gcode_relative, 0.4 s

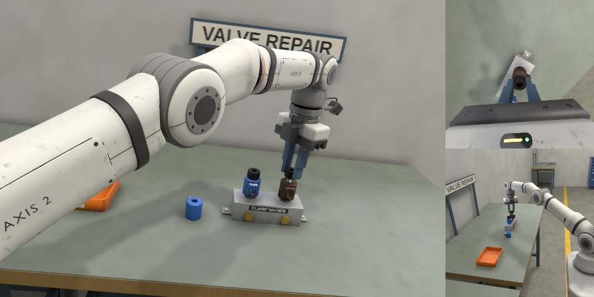R 615 -499 129, 0 1 -100, -84 -54 -1, 26. Base. Camera -51 -286 443, 92 -7 -38, -3 -99 12

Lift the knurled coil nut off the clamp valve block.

G91 G1 X-11.5 Y-5.3 Z17.3 A-0.1 B0.0 C-5.7 S0.0
